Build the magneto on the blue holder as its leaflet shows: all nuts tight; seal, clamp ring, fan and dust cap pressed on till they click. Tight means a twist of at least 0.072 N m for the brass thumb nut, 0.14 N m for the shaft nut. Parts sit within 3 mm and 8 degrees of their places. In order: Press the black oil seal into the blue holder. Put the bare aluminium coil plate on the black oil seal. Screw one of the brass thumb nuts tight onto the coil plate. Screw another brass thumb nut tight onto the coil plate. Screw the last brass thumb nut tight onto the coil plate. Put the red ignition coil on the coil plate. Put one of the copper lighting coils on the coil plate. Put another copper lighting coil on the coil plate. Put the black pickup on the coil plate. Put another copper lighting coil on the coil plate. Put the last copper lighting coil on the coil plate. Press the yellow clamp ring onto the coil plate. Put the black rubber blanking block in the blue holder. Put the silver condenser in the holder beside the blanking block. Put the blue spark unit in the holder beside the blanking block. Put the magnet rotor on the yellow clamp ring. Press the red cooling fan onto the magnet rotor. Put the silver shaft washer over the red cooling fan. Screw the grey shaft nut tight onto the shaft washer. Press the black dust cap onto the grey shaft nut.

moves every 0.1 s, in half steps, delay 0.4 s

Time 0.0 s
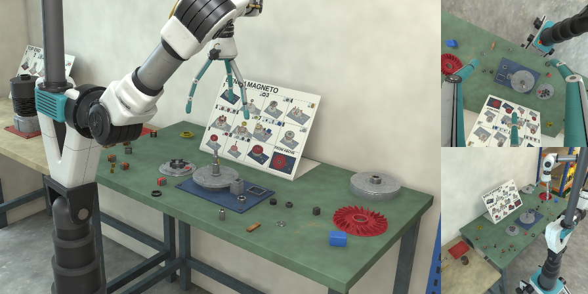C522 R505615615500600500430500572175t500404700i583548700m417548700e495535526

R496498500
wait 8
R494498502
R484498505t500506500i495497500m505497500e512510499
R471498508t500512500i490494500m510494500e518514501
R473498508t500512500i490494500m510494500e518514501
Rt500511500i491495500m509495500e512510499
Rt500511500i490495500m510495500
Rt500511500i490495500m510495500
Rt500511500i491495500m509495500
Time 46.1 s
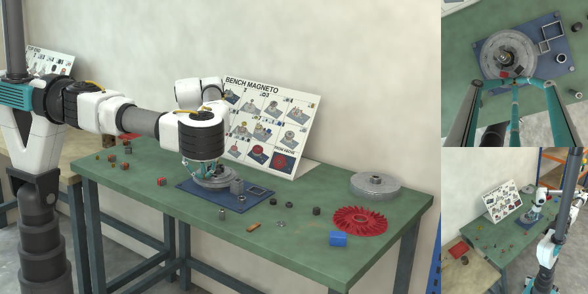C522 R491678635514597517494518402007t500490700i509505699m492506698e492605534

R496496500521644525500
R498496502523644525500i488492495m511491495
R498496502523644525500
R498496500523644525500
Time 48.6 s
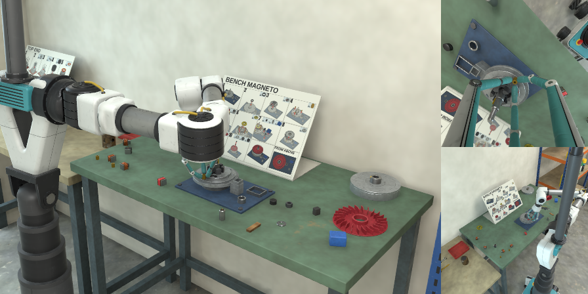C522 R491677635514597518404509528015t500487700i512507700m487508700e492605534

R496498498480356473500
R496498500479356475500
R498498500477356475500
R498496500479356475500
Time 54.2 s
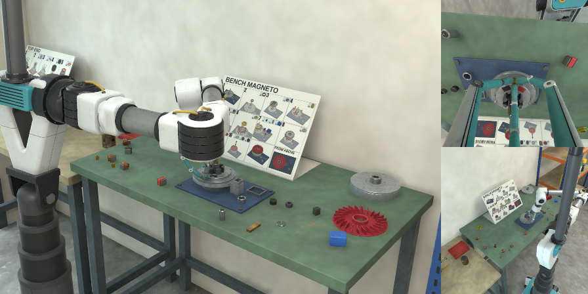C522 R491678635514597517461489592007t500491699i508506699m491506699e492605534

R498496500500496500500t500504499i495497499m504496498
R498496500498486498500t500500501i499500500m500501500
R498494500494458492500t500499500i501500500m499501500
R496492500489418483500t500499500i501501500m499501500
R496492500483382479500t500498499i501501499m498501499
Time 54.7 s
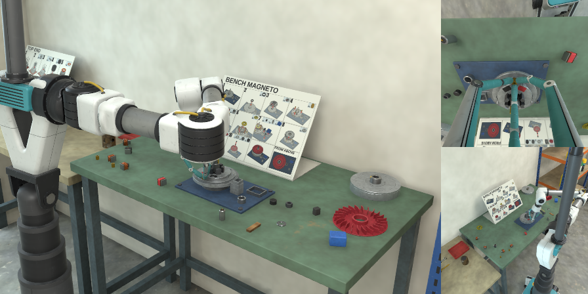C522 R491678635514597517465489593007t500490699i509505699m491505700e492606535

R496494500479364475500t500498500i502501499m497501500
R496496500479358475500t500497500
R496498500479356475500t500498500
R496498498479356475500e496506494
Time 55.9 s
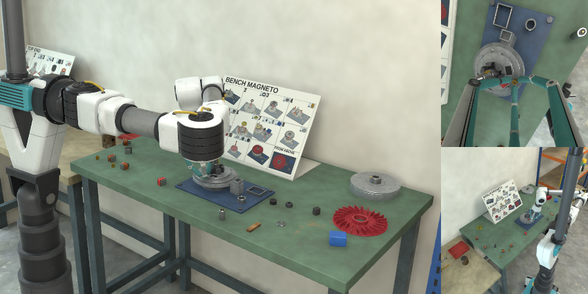C522 R491677635514597518441523422016t500485700i513508699m487507700e492605534

R496498500477356475500
R496498500479356475500
R496498500479356475500
R496498500479356475500
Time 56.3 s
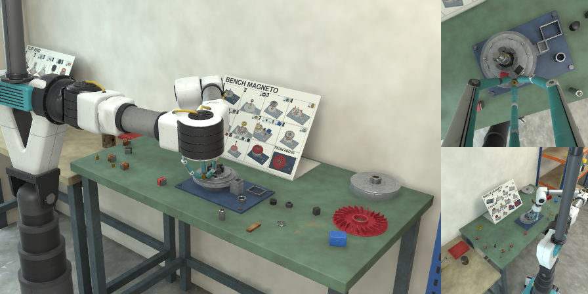C522 R491677635514597518513516402016t500485700i513508699m487507700e492605534

R498498500480356473500e496506492
R498496500480356473500
R498496500480356473500
R496498498479356475500
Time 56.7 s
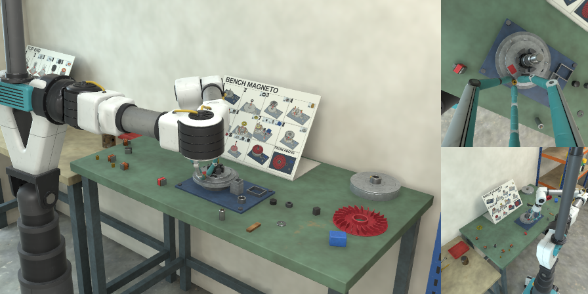C522 R491677635514597517583498444016t500485700i513508699m487507700e492605534

R496498500477356475500
R498500500477358475500
R498502500480356473500
R498504500483382479500
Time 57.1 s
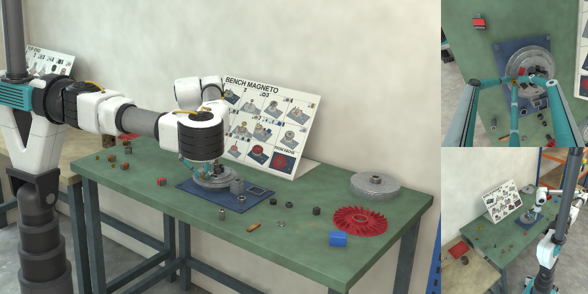C522 R491677635514597518591480536016t500485700i513508699m487507700e492605534

R496502500489426487500
R496500500494468494500
hold
hold
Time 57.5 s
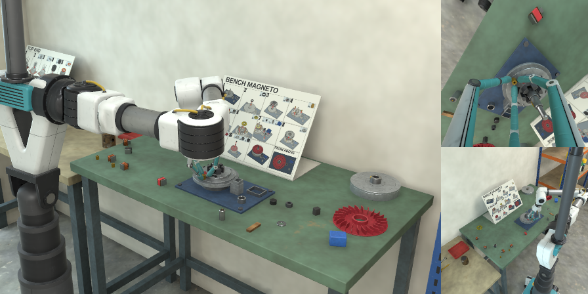C522 R491677635514597518540478589016t500485700i513508699m487507700e492605534

hold
R498498500502510502500t500503500i498499500m503499500
R498498500504526504500t500505500i496498500m505498500
R496498500509564511500t500505500e496506492
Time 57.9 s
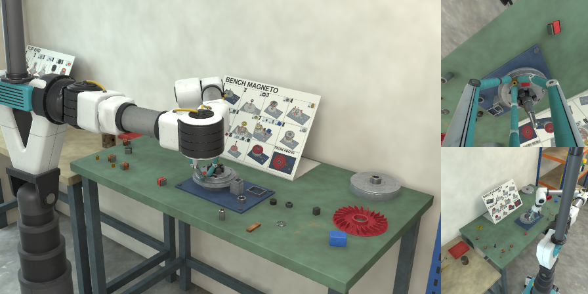C522 R491678635514597518518480596016t500485700i513508699m487507700e492604534

R496498500515602519500t500505500i496498500m505497500
R496498500519628523500t500502499i499499499m502498499
R498498500521640525500t500506497i494496497m506494497
R496498500521642525500t500510496i488494495m510491495
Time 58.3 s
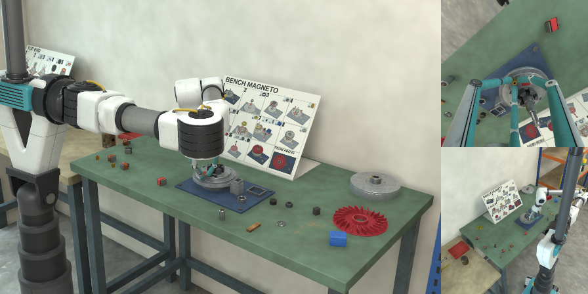C522 R491678635514597518527479594011t500488700i511506699m490506700e492604534

R496498502523644525500t500511496i485493494m513489494
R496498502523644525500m512490494e496504492
R496496500523644525500
R498496500523644525500i487493495
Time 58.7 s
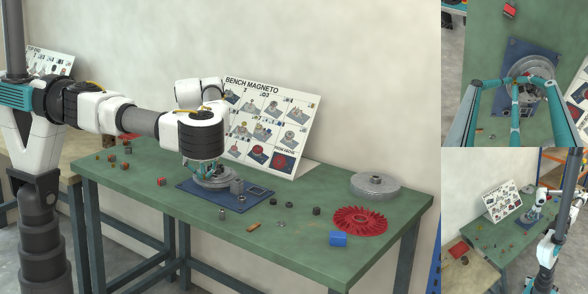C522 R491678635514597517590480539008t500490699i510505699m492506699e492605534

R498496500521644525500m511490495
R498496500521644525500
R498496502523644525500
R498496502523644525500e496506492
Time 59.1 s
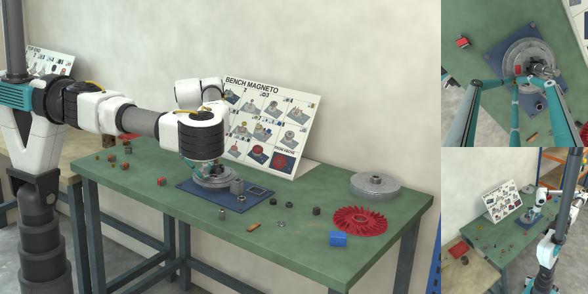C522 R491678635514597518594492466007t500490699i509505699m493506699e492605534

R498496500523644525500i487495495m510489495
R498496500523644525500
R498498500521644525500
R498498500521644525500
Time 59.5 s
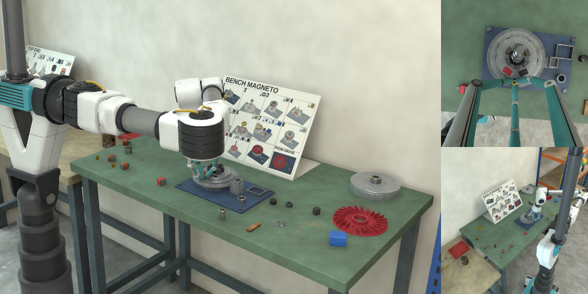C522 R491678635514597517536511408007t500490699i509505699m493506699e492605534

R498496502521644525500
R498496500523644525500i489493496
R498496500523644525500e494506492
R498496500523644525500
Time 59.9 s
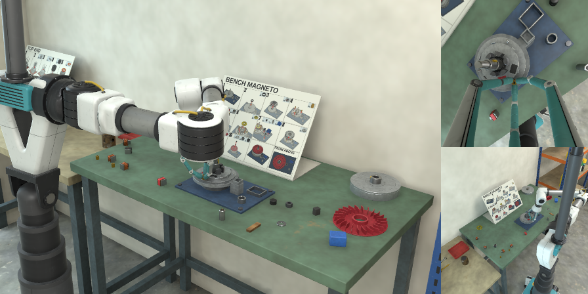C522 R491678635514597517444522420006t500490699i508506698m492505699e492605534

R498496500521644525500
R498496500521644525500
R498496500521644525500
R498496500523644525500t500511496i490492496m512489494
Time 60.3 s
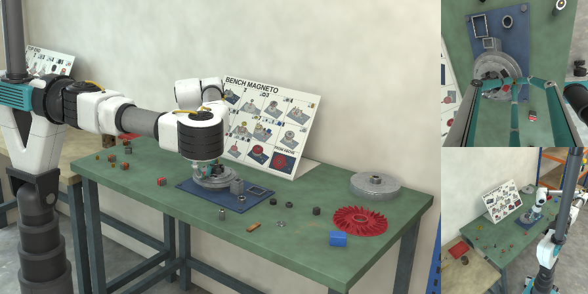C522 R491678635514597518403517482007t500490699i507506698m492505699e492605534

R498498500521638525500
R498498500515598517500e496504492
R498498500507552510500
hold
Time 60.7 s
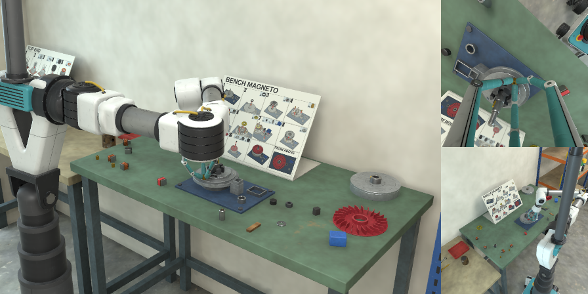C522 R491678635514597517422500562007t500490699i508506699m492505699e492605534

hold
hold
R496496498498490498500t500508497i492494497m508491496
R496494498496476494500t500503499i497498499m503497499
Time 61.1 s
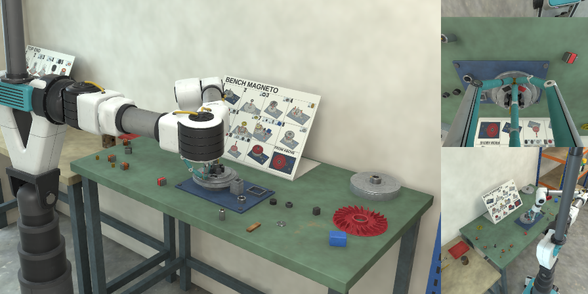C522 R491678635514597518464488593007t500490699i508505699m492505699e492606534

R496492498491438487500t500499500i501500500m499500500
R496490500485400481500t500498500i501500500m499501500
R498492500481372477500t500498500i502500500m499501499
R498494500479362475500t500498500i502501500m499501500
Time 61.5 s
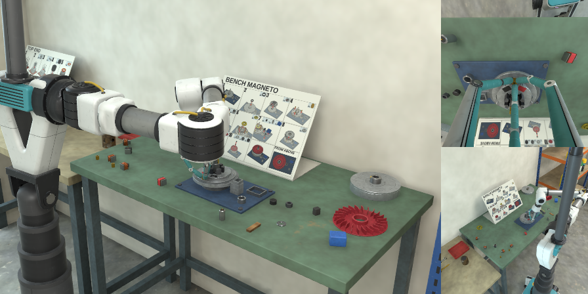C522 R491678635514597517463489592007t500490699i508505699m492505699e492606534

R498496500479358475500m499501500e496502492
R496498500479358475500
R496498500479358475500t500499500m498501500
R496498500479358475500
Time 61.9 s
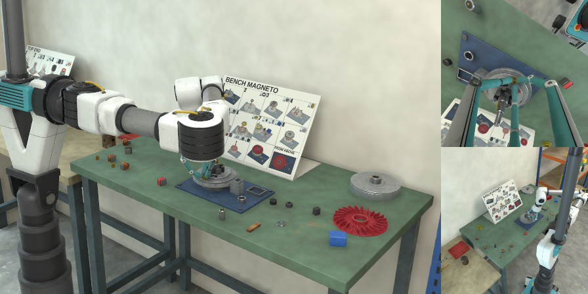C522 R491677635514597517413504548012t500487699i511507699m490507699e492605534

R496498500480356473500t500499500i501500500
R496498500480356473500m499500500e496504492
R498496500480358473500
R498496500479358475500
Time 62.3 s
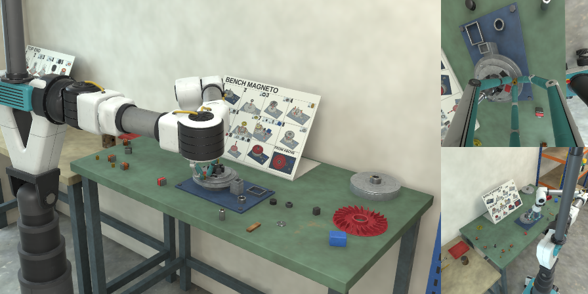C522 R491677635514597517404518477015t500486699i512507699m489508700e492605534

R498498500479358475500
R496498500479358475500
R496498500479358475500
R496496500479358475500
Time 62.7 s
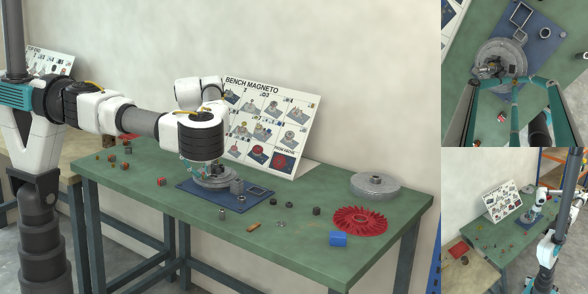C522 R491677635514597518467522408016t500485699i513507699m487508700e492605534

R498496500480358473500e496504494
R498498500480358473500
R496498500479358475500
R496498500479358475500
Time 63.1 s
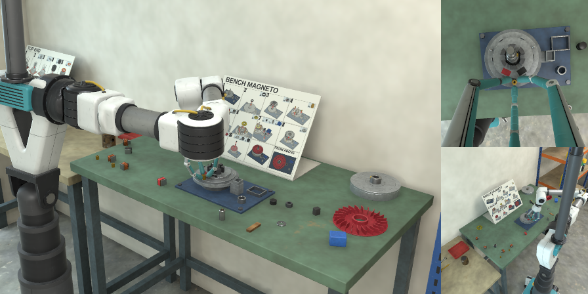C522 R491677635514597518540511409016t500485699i513507699m487508700e492605534

R496498500479356475500
R498496500479356475500
R498496500480358473500e496504494
R498498500480358473500
